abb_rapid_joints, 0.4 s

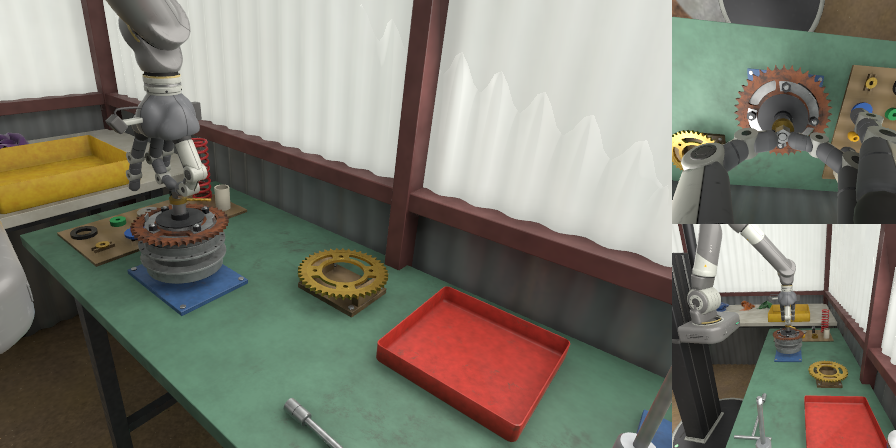R joints 5 12 32 126 -23 51 -80, 432 171 933, 1 0 -100, -17 99 0, 11, tips 0 -20 158, 30 95 176, 0 15 160, -30 95 176. Torso joints 705. Base. Camera 140 -581 1243, 61 66 -44, 75 -66 5
MoveAbsJ [5.1,11.7,32.4,126.0,-23.0,51.5,-79.9], vmax, fine, tool0;
g_MoveTo 11.2;
Set_thumb [0.0,-19.6,158.3];
Set_index [30.3,95.4,176.3];
Set_middle [0.0,14.9,160.2];
Set_ring [-30.3,95.3,176.1];
Set_torso [704.9];
Set_base [0.0,0.0,0.0];

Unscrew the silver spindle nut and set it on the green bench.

MoveAbsJ [11.5,12.7,39.3,126.1,-25.3,51.9,-124.6], vmax, fine, tool0;
g_MoveTo 0.0;
Set_thumb [0.0,-10.5,153.2];
Set_middle [0.0,0.7,152.2];
Set_ring [-30.3,95.1,176.3];
Set_base [0.2,0.0,0.0];
